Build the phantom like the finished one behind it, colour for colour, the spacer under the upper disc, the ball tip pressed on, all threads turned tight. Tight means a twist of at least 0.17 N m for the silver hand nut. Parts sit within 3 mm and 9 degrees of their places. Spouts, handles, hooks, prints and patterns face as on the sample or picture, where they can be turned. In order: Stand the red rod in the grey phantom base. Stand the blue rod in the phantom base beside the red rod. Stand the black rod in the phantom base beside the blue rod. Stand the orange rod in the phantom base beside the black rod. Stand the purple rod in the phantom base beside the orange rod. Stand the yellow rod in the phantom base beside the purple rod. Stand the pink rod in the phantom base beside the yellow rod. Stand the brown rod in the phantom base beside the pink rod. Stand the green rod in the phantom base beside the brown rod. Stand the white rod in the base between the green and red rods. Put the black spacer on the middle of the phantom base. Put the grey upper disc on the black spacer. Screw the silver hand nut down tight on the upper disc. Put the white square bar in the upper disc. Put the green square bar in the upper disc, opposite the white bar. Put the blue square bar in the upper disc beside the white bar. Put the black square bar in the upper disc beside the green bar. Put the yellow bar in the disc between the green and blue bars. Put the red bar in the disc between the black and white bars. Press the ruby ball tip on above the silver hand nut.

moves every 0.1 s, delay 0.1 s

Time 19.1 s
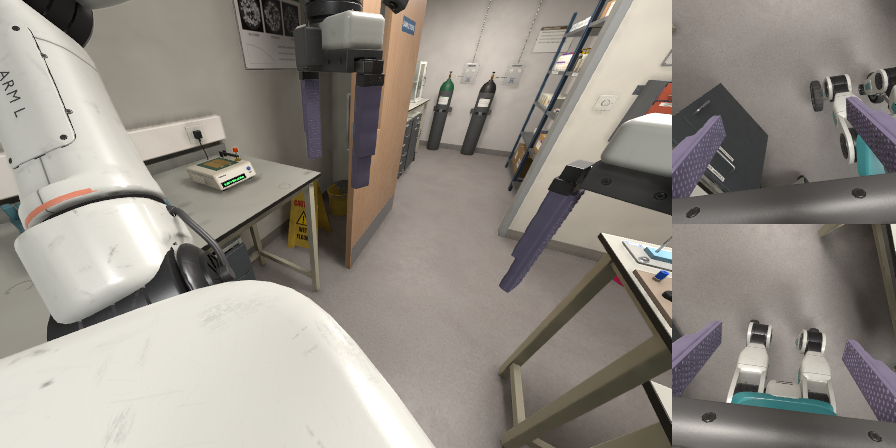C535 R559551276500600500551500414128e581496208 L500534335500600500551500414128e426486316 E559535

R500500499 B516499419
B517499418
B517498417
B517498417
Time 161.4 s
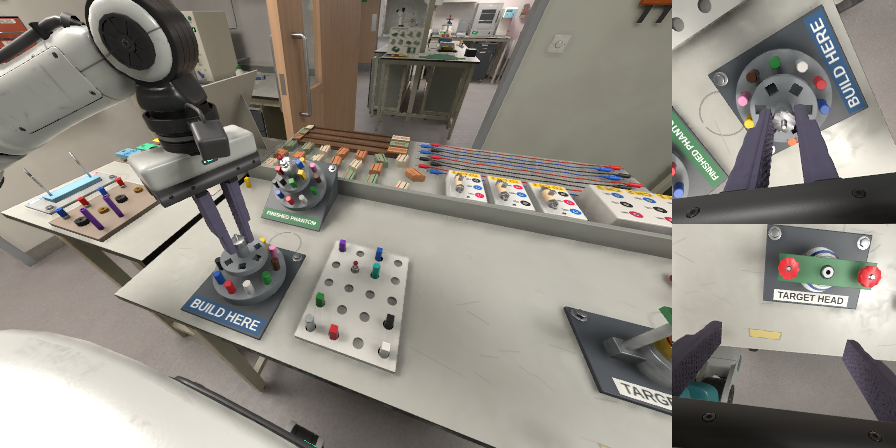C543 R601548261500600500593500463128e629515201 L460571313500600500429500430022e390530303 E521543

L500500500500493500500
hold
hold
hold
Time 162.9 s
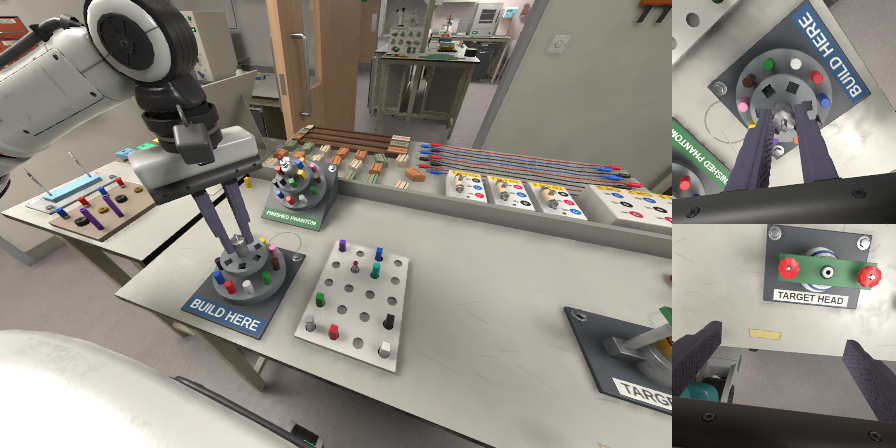C543 R600548261500600500593500463128e629515201 L460571313500600500425500434022e390532303 E521543

hold
L500500500500498500500
L500500500500482500500
L500499500500463500500
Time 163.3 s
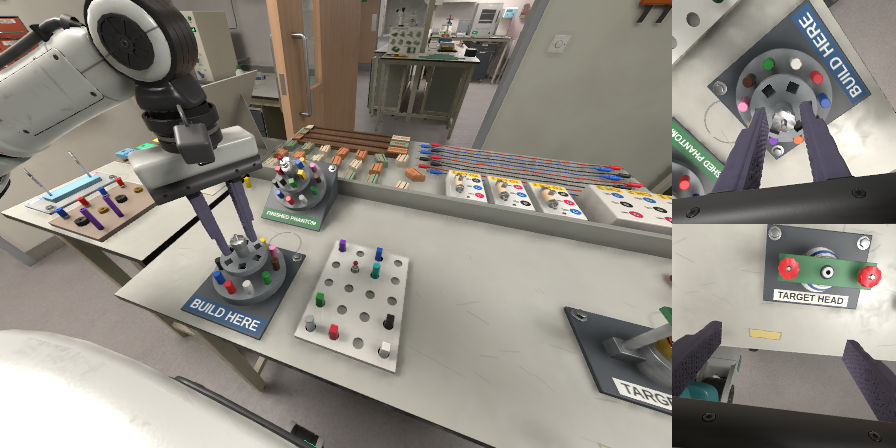C543 R600548261500600500593500463128e629515201 L460571313500600500425500433034e390531303 E521543

L500499500500454500500
L500499500500452500500e499494498
L500499500500452500500
L500498500500455500500
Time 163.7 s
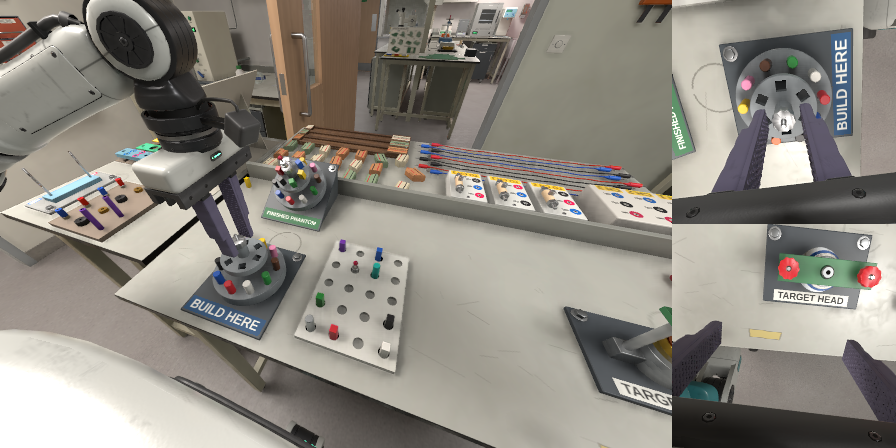C543 R601548261500600500593500463128e629515201 L460571313500600500480500402034e390530302 E521543

L500499500500471500500
L500500500500489500500
hold
hold
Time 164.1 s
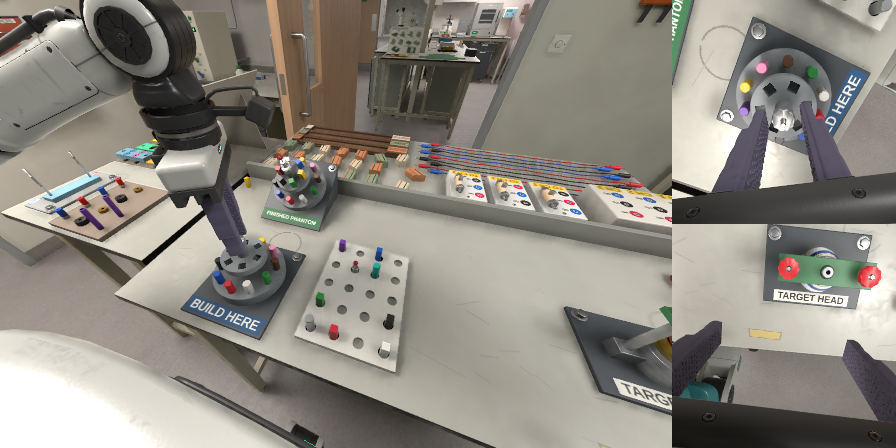C543 R601548261500600500593500463128e629515201 L460570313500600500525500403034e390529302 E521543

L500502500
L500503500500500500466
hold
hold
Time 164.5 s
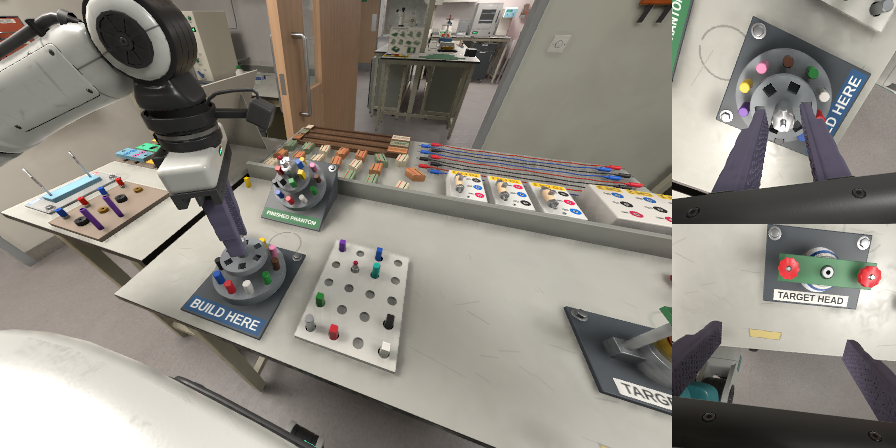C543 R600548261500600500593500463128e629515201 L460571313500600500525500403034e390529302 E521543

hold
hold
L500500500
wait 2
L500500500499512500500
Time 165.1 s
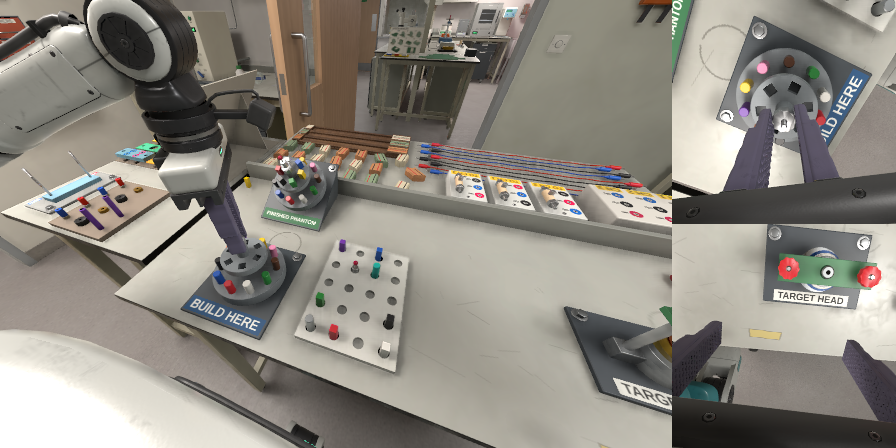C543 R600548261500600500593500463128e629515201 L460571313500600500525500403023e390530302 E521543

L500500500499523500500
L500500500500527500500
L500500500500526500500
L500500500500519500500
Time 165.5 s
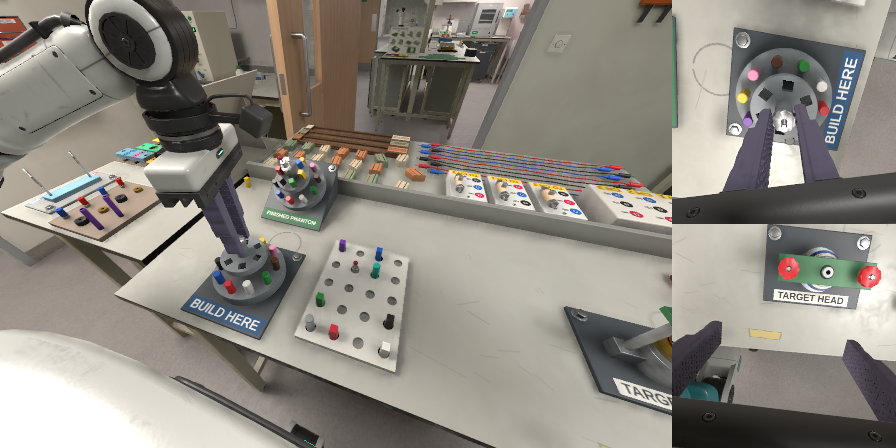C543 R600548261500600500593500463128e629515201 L460571313500600500494500400023e390530303 E521543

L500500500500512500500
L500500500500510500500
L500500500500510500500
L500500500500511500500
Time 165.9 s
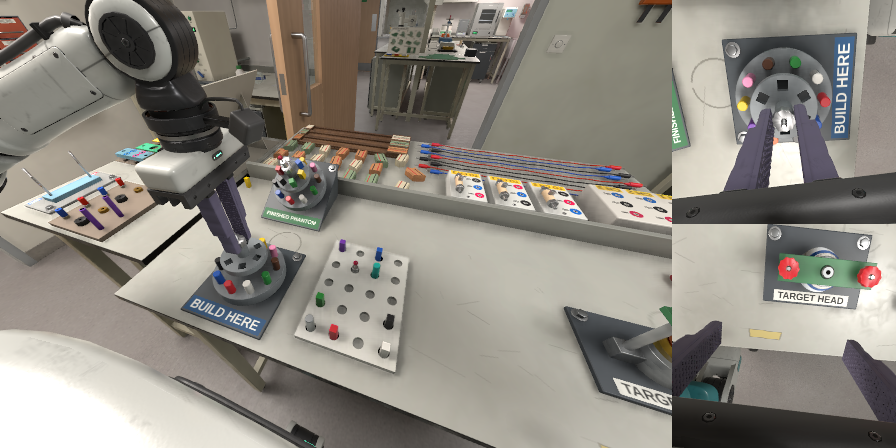C543 R600548261500600500593500463128e629515201 L459571313500600500476500403022e390531303 E521543

L500500500500511500500
L500500500500498500500
hold
hold
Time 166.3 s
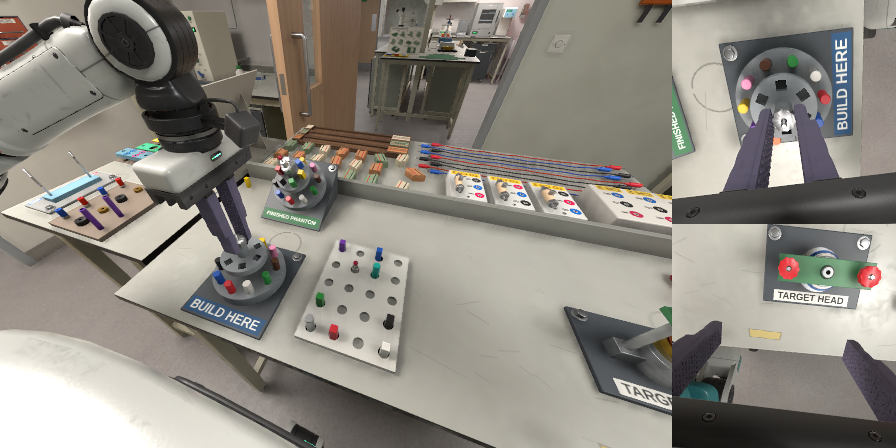C543 R600548261500600500593500463128e629515201 L459571313500600500473500404022e390531303 E521543

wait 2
L500500500500503500500
L500500500500506500500
L500500500500507500500
hold
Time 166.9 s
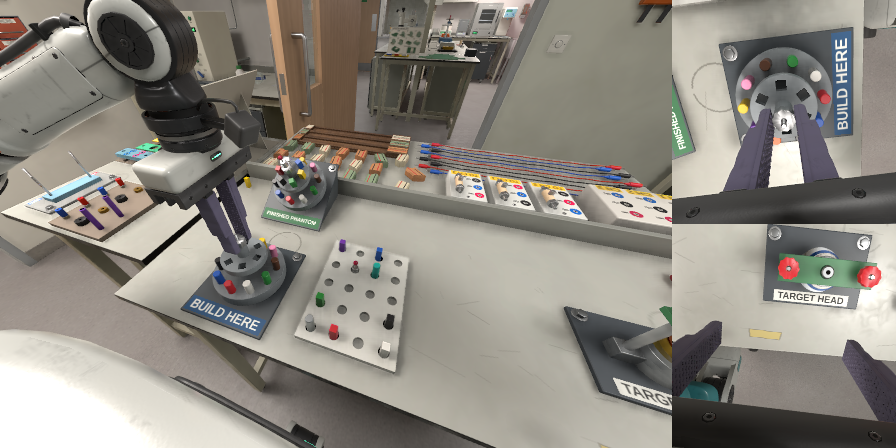C543 R600548261500600500593500463128e629515201 L459571313500600500470500405022e390531303 E521543

L500500500500504500500
hold
hold
L500500500500502500512
hold
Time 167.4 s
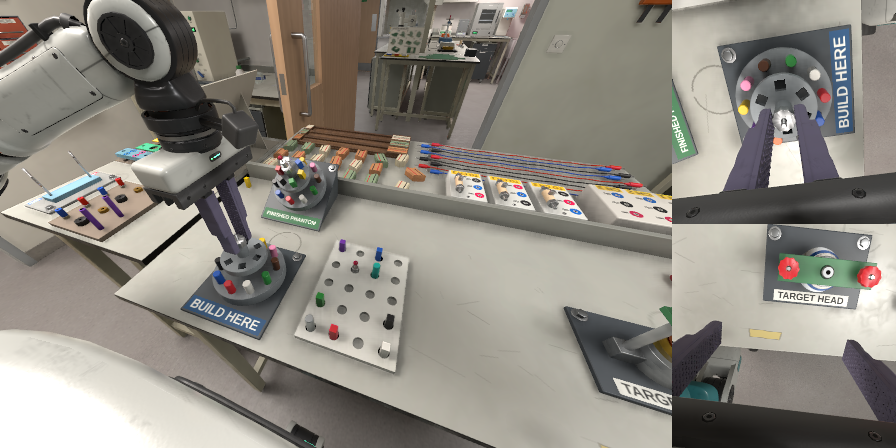C543 R600548261500600500593500463128e629515201 L459571313500600500468500405022e390531303 E521543

hold
hold
L500500500500497500500
L501500500500478500500
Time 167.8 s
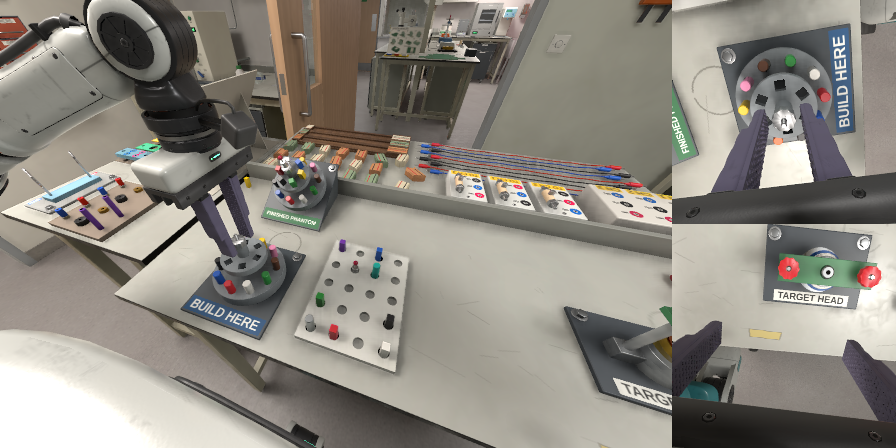C543 R600548261500600500593500463128e629515201 L459571313500600500467500406034e390531303 E521543

L501499500500458500500
L500498500500449500500
L500499499500451500500
L500500500500470500500
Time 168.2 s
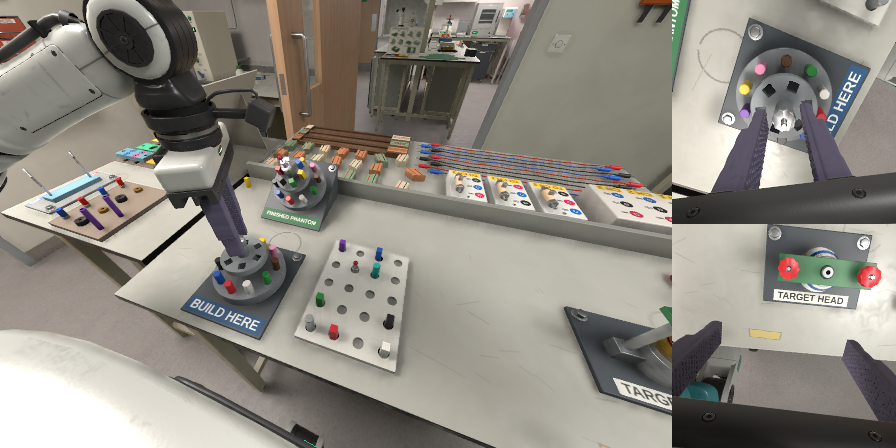C543 R600548261500600500593500463128e629515201 L460571313500600500529500404034e390531303 E521543

L500500500500490500500e498496498
hold
hold
L507492504499500500492
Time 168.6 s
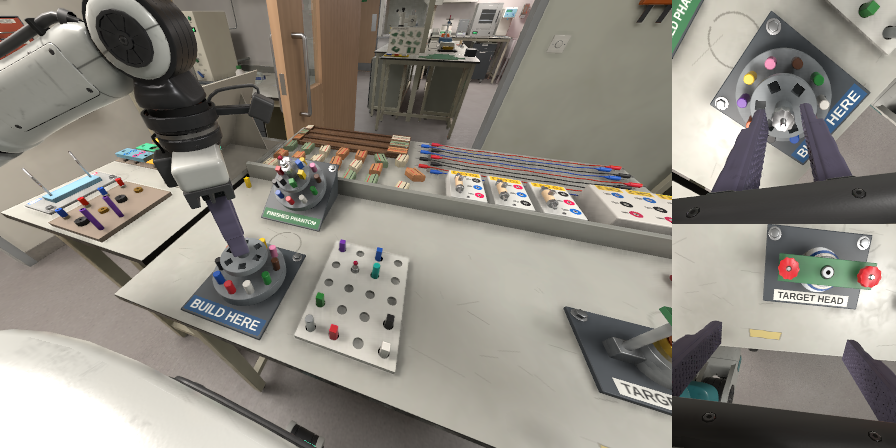C543 R600548261500600500593500463128e629515201 L460571313500600500545500411034e390529302 E521543

L516485509500499500500
L530492511500493500500e526485518
L541502509500486500500e533485521
L544507496500484500500e535488520
